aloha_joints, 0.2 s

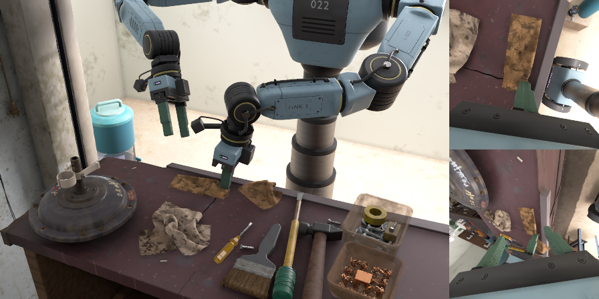R joints 84 65 -97 116 -107 44 -41, 477 -220 108, 45 40 -80, -86 -3 -50, 80. L joints 68 -4 -77 57 70 -80 149, 499 -87 16, 0 -18 -98, -100 -3 0, 0. Torso joints 312. Camera 1298 271 635, -78 -35 -52, -41 91 -1
[1.191, -0.063, -1.351, 0.994, 1.216, -1.404, 2.607, 0.00, 1.464, 1.129, -1.689, 2.033, -1.876, 0.773, -0.713, 0.72, 0.312]

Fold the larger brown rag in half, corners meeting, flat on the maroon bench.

[1.189, -0.062, -1.353, 0.996, 1.214, -1.403, 2.608, 0.00, 1.465, 1.129, -1.689, 2.033, -1.876, 0.773, -0.713, 0.72, 0.312]
